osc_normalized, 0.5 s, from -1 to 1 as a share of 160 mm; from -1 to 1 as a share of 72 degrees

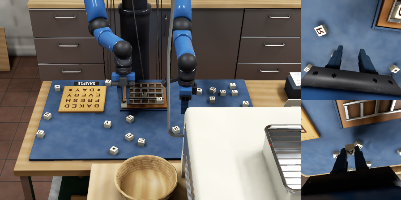R 565 -41 91, 31 1 -95, -2 100 0, 23. L 592 215 76, -1 -1 -100, -100 8 1, 44. Base. Camera 2104 35 1203, -81 2 -58, 2 100 1

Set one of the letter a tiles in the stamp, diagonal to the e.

[-0.419, 0.302, -0.038, -0.003, 0.003, -0.022, 1.00, 0.281, 0.290, -0.062, 0.002, -0.002, -0.020, 0.07, 0.000, 0.000, 0.000]
